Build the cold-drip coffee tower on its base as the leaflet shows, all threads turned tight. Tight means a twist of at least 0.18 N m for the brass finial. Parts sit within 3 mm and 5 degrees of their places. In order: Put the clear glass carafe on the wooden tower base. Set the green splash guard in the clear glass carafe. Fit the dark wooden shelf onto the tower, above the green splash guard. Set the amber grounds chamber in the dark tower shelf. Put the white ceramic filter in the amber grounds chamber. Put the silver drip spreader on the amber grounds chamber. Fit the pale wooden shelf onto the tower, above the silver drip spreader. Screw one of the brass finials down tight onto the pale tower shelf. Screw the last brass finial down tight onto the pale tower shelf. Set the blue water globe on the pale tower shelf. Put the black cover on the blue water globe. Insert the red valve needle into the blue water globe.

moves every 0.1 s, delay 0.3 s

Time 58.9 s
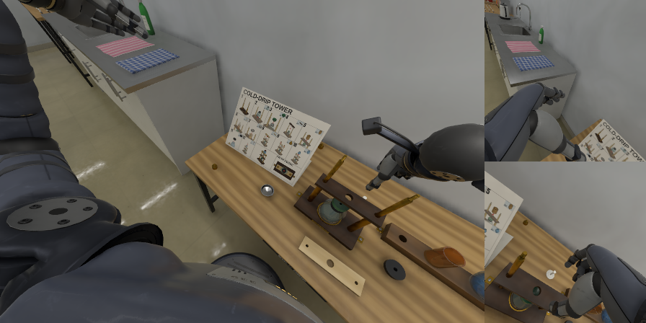C552 R586587307501600500569500572044t515506624i515588626m506544574r490541566l479539560e633540240 L439526371567564538549500413096t515512623i521394624m504394625r487393622l472396602e384565307

R500482500e500482500 L500482500e500482500
R500482500e500483500 L500482500e500483500
R500482499e500482500 L500482499e500482500
R500483499e500482500 L500482499e500483500
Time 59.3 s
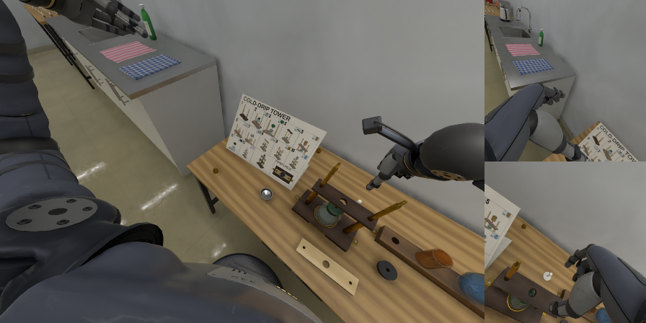C552 R586587307501600500569500572044t515506624i515588626m506544574r490541566l479539560e633540240 L439526371567564538549500413096t515512623i521394624m504394625r487393622l472396602e384565307

R500483500e500482500 L500482500e500483500
R500486500e500484501 L500486500e501486500
R500492500e500488501 L500492500e501493499
hold
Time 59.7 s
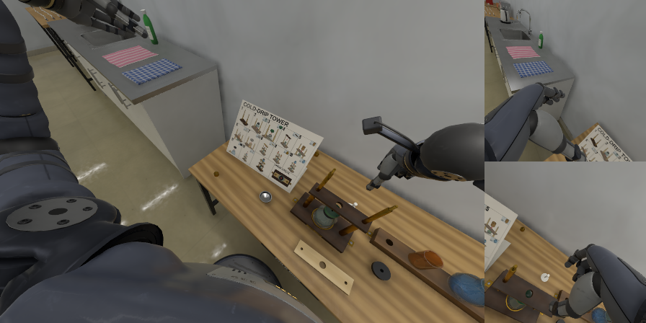C552 R586587307501600500569500572044t515506624i515588626m506544574r490541566l479539560e633540240 L439526371567564538549500413096t515512623i521394624m504394625r487393622l472396602e384565307

hold
hold
hold
hold
